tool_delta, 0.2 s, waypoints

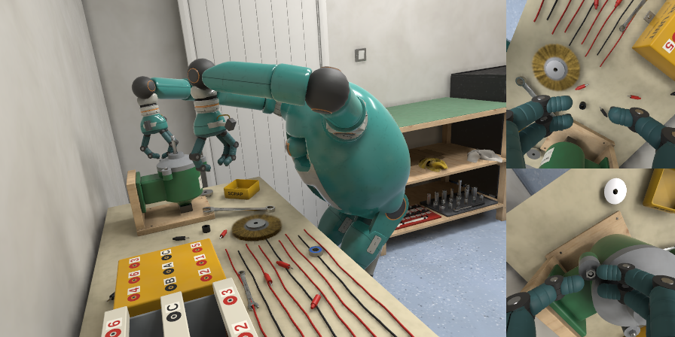R -339 292 1182, 8 99 -6, 98 -9 -19, 13, tips 0 -16 129, 12 14 131, -12 14 130. L -126 264 897, -1 100 0, -68 0 -74, 38, tips 0 28 129, 12 -27 130, -12 -27 130. Base. Camera 1282, -3 29 96, 99 12 0

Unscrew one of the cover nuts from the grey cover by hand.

R501497499500500555499t500500500i500500500m500500500 L500500499500500500500t500500500i500500500m500500500
